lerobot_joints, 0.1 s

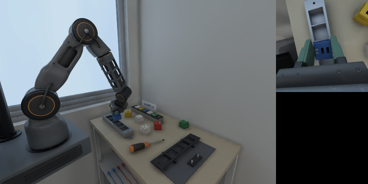R joints 12 29 127 -116 -46 -144, 435 47 108, 14 63 -76, 98 -22 0, 37. Torso joints 520. Base. Camera -28 -588 438, 70 66 -26, 68 -73 -2
{"j1.pos": 11.6, "j2.pos": 28.6, "j3.pos": 126.5, "j4.pos": -115.5, "j5.pos": -45.8, "j6.pos": -144.3, "grip.pos": 39, "t1.pos": 519.6, "forward.pos": 0.0, "left.pos": 0.0, "turn_left.pos": 0.0}

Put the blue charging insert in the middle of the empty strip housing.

{"j1.pos": 11.4, "j2.pos": 30.1, "j3.pos": 125.9, "j4.pos": -117.1, "j5.pos": -47.3, "j6.pos": -145.4, "grip.pos": 1, "t1.pos": 519.7, "forward.pos": 0.0, "left.pos": 0.0, "turn_left.pos": 0.0}
